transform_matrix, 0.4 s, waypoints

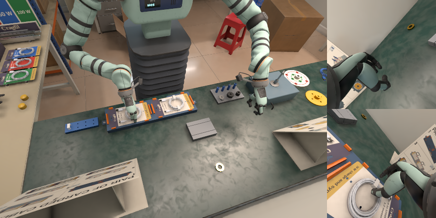R 368 -215 49, -1 -1 -100, 100 1 -1, 24, tips 13 14 104, 13 65 105, 5 37 60. L 516 304 107, 0 0 -100, -100 0 0, 12, tips 14 -22 91, 14 -57 92, 5 -37 62. Base. Camera 832 -221 723, -56 18 -81, 28 96 2
right matrix: -0.010 1.000 -0.006 0.368 1.000 0.010 -0.011 -0.215 -0.011 -0.006 -1.000 0.049; gripper: 0.024; thumb: 0.013 0.014 0.104; index: 0.013 0.065 0.105; middle: 0.005 0.037 0.060
left matrix: 0.002 -1.000 -0.001 0.516 -1.000 -0.002 -0.002 0.304 0.002 0.001 -1.000 0.107; gripper: 0.012; thumb: 0.014 -0.022 0.091; index: 0.014 -0.057 0.092; middle: 0.005 -0.037 0.062
base: 0.000 0.000 0.000

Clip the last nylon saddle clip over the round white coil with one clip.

right matrix: -0.003 1.000 -0.001 0.361 1.000 0.003 0.001 -0.276 0.001 -0.001 -1.000 0.079; gripper: 0.030; thumb: 0.013 0.010 0.104; index: 0.013 0.069 0.105; middle: 0.005 0.036 0.063
left matrix: -0.006 -1.000 -0.003 0.516 -1.000 0.006 0.000 0.303 0.000 0.003 -1.000 0.107; gripper: 0.013; thumb: 0.014 -0.021 0.090
